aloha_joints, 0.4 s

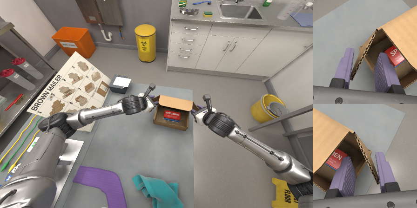R joints 52 49 -70 120 32 -54 34, 528 -144 155, 65 40 -65, 61 -78 13, 34. L joints 49 41 -66 117 32 -58 29, 536 94 156, 63 -43 -65, -65 -75 -14, 34. Torso joints 412. Base. Camera 225 14 693, 48 10 -87, 21 -98 0
[0.860, 0.711, -1.149, 2.045, 0.553, -1.019, 0.514, 0.36, 0.902, 0.859, -1.219, 2.098, 0.555, -0.936, 0.597, 0.36, 0.412, 0.000, 0.000, 0.000]

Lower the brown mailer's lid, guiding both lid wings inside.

[0.911, 0.786, -1.142, 2.107, 0.708, -1.039, 0.460, 0.00, 0.959, 0.943, -1.220, 2.159, 0.717, -0.936, 0.524, 0.00, 0.412, 0.000, 0.000, 0.000]
